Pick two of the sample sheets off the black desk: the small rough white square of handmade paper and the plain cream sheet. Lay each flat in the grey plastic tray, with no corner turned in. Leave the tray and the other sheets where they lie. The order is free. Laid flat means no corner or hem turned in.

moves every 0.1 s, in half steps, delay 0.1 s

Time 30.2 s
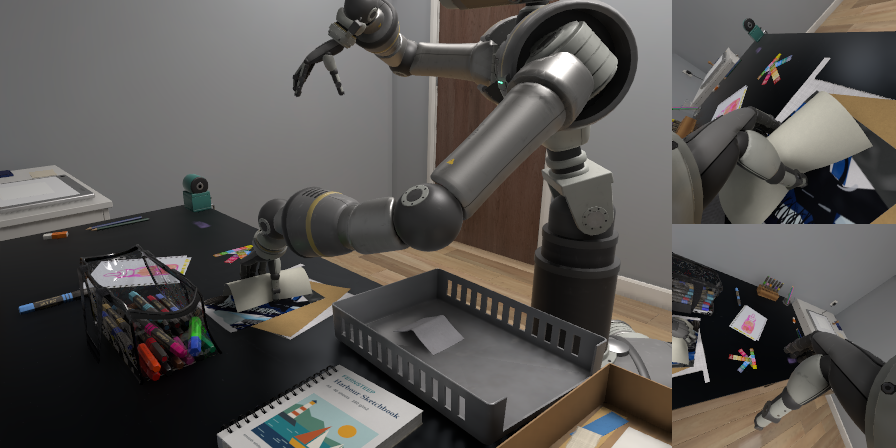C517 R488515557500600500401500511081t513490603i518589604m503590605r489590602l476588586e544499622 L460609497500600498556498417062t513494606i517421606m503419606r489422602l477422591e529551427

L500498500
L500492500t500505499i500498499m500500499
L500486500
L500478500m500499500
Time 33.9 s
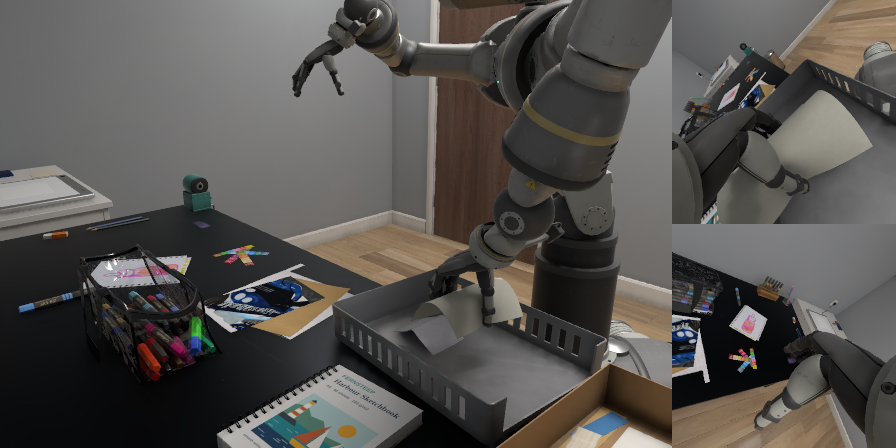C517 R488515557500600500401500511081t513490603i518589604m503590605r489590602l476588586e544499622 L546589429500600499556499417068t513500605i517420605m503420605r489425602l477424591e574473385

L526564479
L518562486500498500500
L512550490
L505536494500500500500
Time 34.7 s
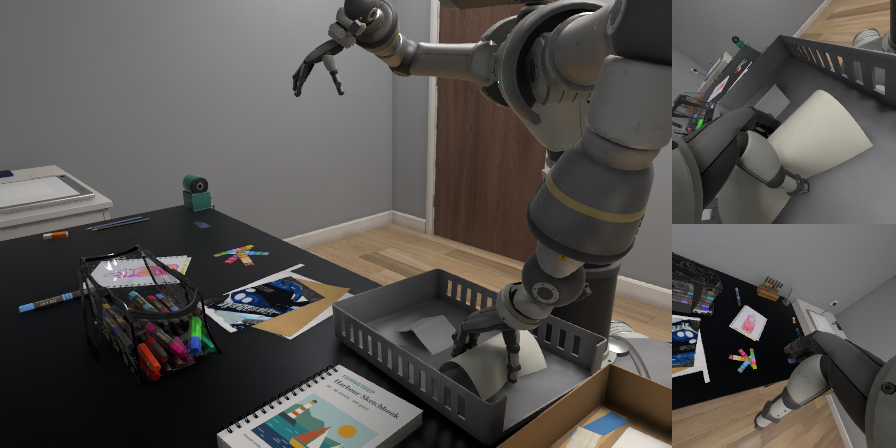C517 R488515557500600500401500511081t513490603i518589604m503590605r489590602l476588586e544499622 L553608424500600499557499418068t513500605i517420605m503420605r489425602l477424591e575491380

hold
hold
Lt500501500i501500500m500499500r500499500l500499500
Lt500507499i500493498m500493499r500491499l500493497
Lt498516495i500484494m500483495r500480496l500485492
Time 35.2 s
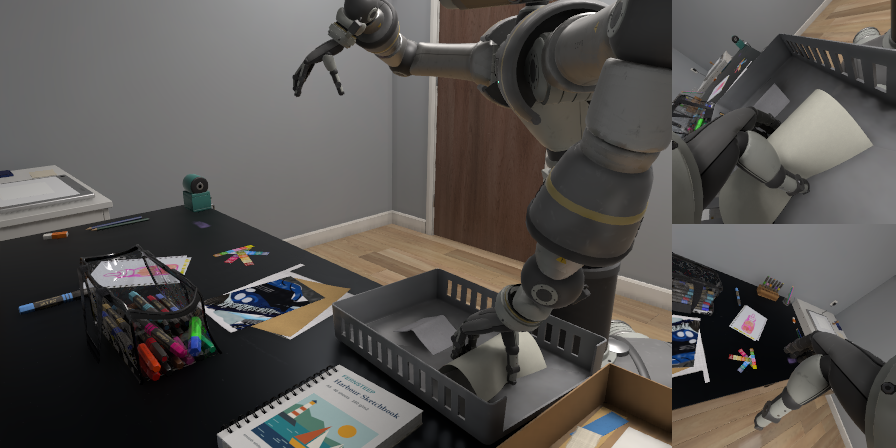C517 R488515557500600500401500511081t513490603i518589604m503590605r489590602l476588586e544499622 L553609424500600499557499418072t513503605i518419605m503419605r489423602l477423591e575491380

Lt499519492i500481492m500480493r500481495l500479487
Lt499516491i500484492r500483494
Li500492496r500490496
Lt501504498
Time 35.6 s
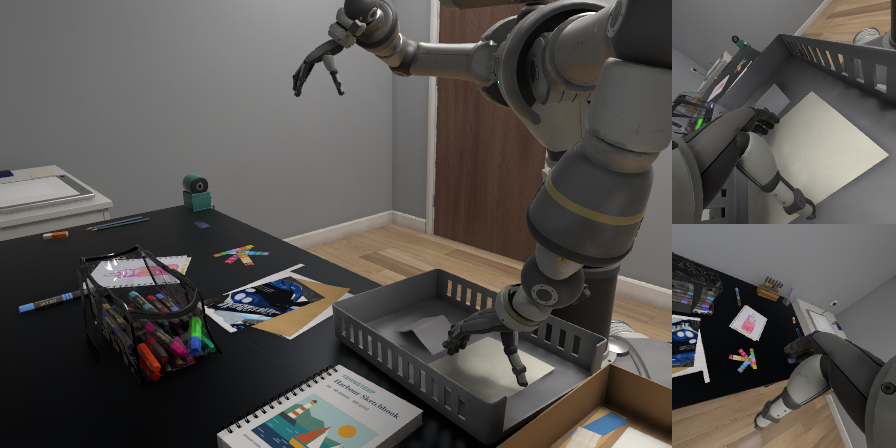C517 R488515557500600500401500511081t513490603i518589604m503590605r489590602l476588586e544499622 L553609424500600499557499418081t511522596i518399596m503399598r489401596l477403579e575491380

Lt501500500r500497499
L500496500l500499499
L500482500
L500464500
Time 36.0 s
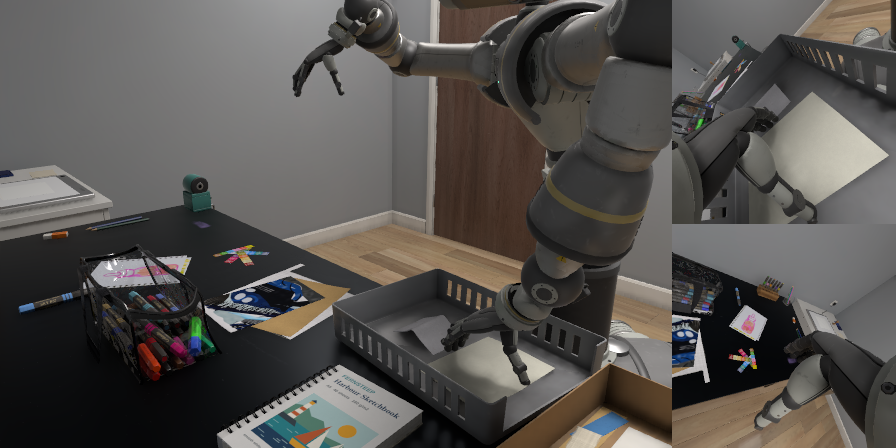C517 R488515557500600500401500511081t513490603i518589604m503590605r489590602l476588586e544499622 L553607424500600499557499418081t513522596i518398596m503399598r489398595l476402578e575490380

L500444500
L502430501
L502420501
L500416500
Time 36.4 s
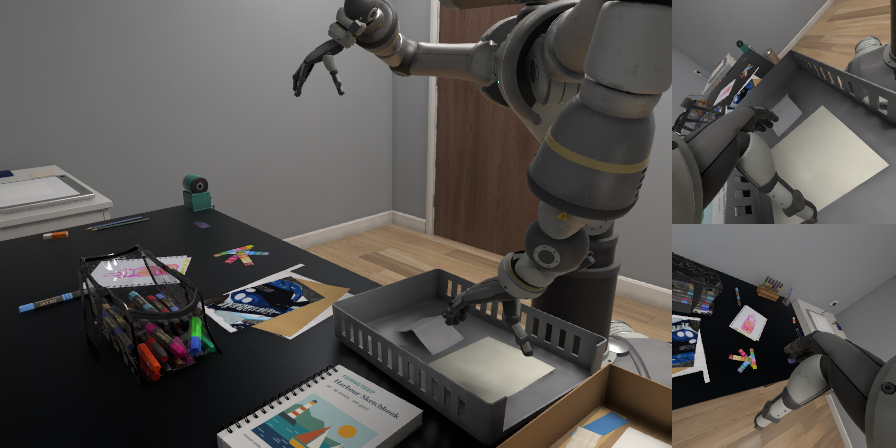C517 R488515557500600500401500511081t513490603i518589604m503590605r489590602l476588586e544499622 L553592424500600499557499418081t512522596i518398596m503399598r489398595l476402578e573473385

L500424500
L499438502
L500454500
L500470500
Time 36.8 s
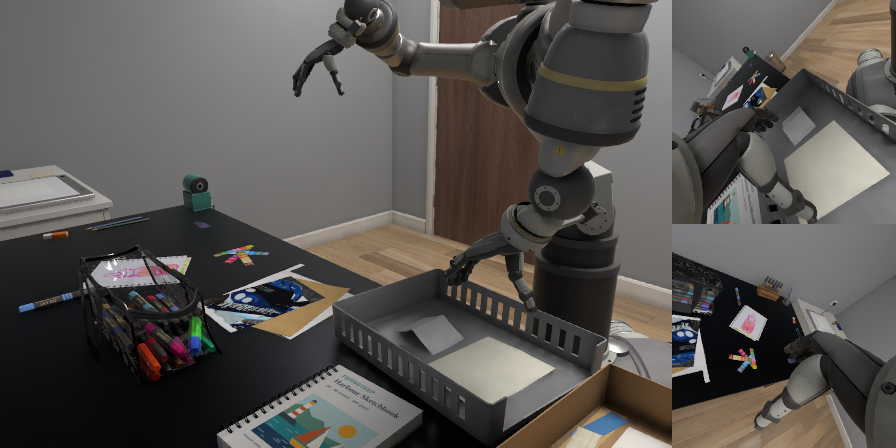C517 R488515557500600500401500511081t513490603i518589604m503590605r489590602l476588586e544499622 L553578424500600499557499418081t512522596i518398596m503399598r489398595l476402578e570457394

hold
L500498500
hold
hold
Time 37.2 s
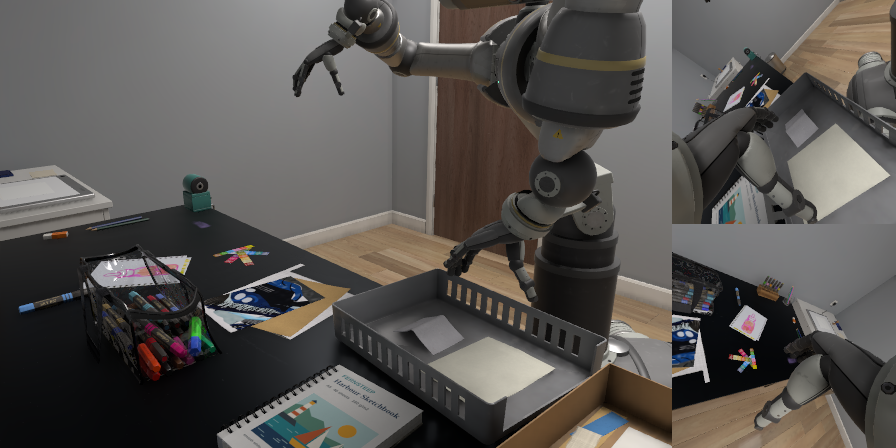C517 R488515557500600500401500511081t513490603i518589604m503590605r489590602l476588586e544499622 L553576424500600499557499418081t512522596i518398596m503399598r489398595l476402578e570455396

hold
hold
hold
hold
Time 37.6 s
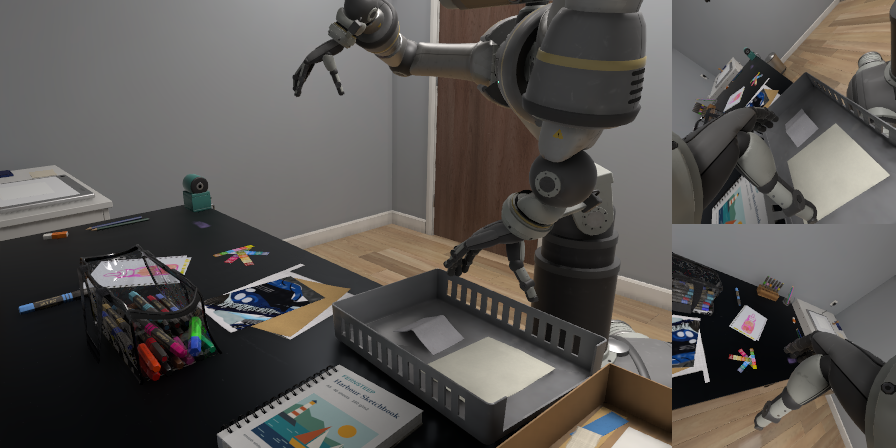C517 R488515557500600500401500511081t513490603i518589604m503590605r489590602l476588586e544499622 L553576424500600499557499418081t512522596i518398596m503399598r489398595l476402578e570455396

hold
hold
hold
hold
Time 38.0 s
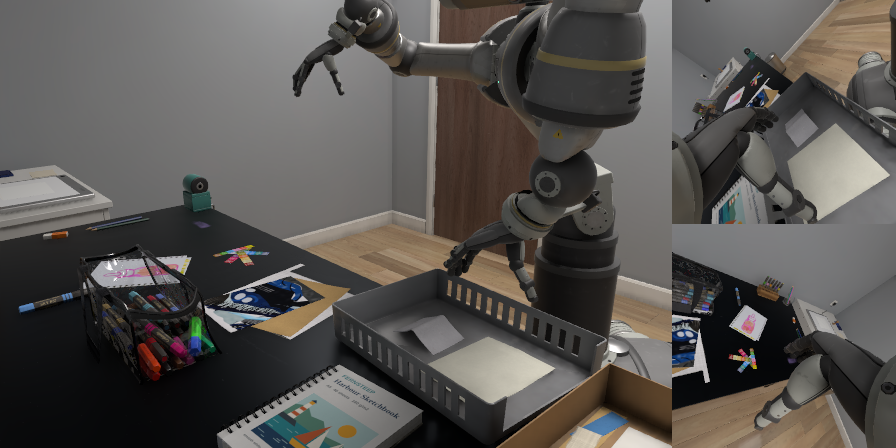C517 R488515557500600500401500511081t513490603i518589604m503590605r489590602l476588586e544499622 L553576424500600499557499418081t512522596i518398596m503399598r489398595l476402578e570455396

done
